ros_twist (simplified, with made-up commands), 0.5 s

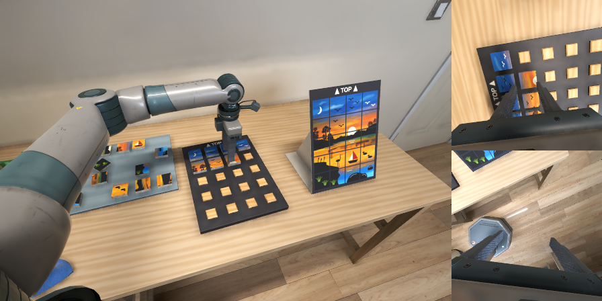R 386 -463 273, 0 0 -100, 0 -100 0, 128. L 668 176 59, 0 1 -100, -84 -55 0, 54. Base. Head 17 44. Camera 133 22 611, 69 21 -70, 29 -96 0

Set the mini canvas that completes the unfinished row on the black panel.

right_twist: {linear: {x: 0.000, y: 0.001, z: 0.000}, angular: {x: 0.00, y: 0.00, z: 0.00}}
right_gripper: {position: 0.128}
left_twist: {linear: {x: -0.031, y: 0.232, z: 0.013}, angular: {x: -0.01, y: 0.01, z: -0.02}}
left_gripper: {position: 0.061}
cmd_vel: {linear: {x: 0.000, y: 0.000}, angular: {z: 0.000}}
head: {pan: 0.00, tilt: 0.00}
